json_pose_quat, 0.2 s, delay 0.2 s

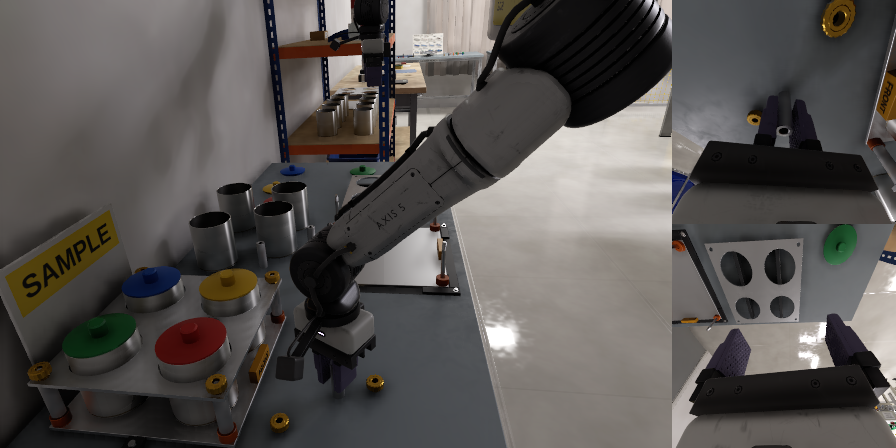R 331 -338 325, 0 0 -100, 0 -100 0, 94. L 445 463 40, 0 0 -100, 78 -62 0, 18. Base. Camera 421 908 471, 3 -91 -42, -100 0 -5
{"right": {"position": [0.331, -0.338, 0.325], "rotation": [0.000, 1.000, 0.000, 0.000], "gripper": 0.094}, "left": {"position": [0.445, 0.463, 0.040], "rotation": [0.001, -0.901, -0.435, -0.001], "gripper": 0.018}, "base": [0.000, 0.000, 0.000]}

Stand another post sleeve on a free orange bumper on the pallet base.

{"left": {"position": [0.443, 0.461, 0.054], "rotation": [0.002, -0.901, -0.435, 0.000], "gripper": 0.009}}
